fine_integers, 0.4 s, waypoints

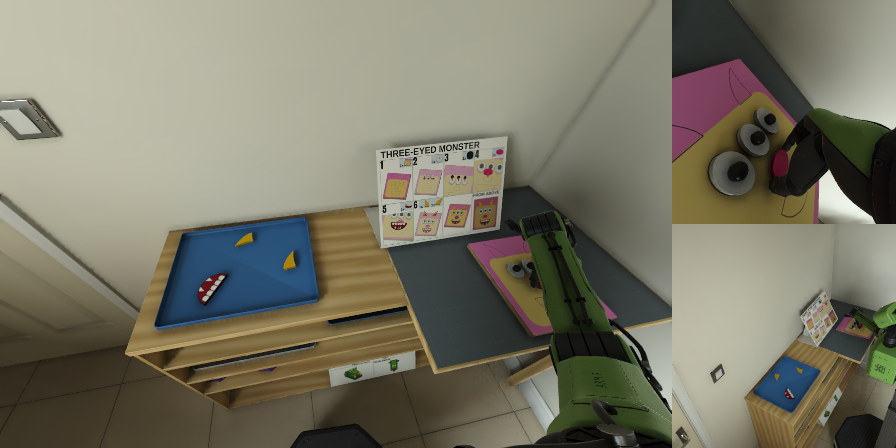R 436 -619 31, -26 -2 -96, 8 -100 0, 29, tips 14 16 124, 15 75 125, 6 44 66, -10 42 59. Base. Head -7 46. Camera 130 -10 638, 69 -8 -72, -12 -99 0
43565,-61892,3128,31013,1185,-4170,2869,1448,1606,12431,1474,7535,12522,637,4416,6631,-978,4210,5917,0,0,0,-1163,7992

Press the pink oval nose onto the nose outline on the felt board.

43498,-61889,4423,31006,1151,-4129,3474,1449,1258,12432,1479,7997,12523,637,4366,6981,-978,4110,6218,0,0,-5,-1163,7990
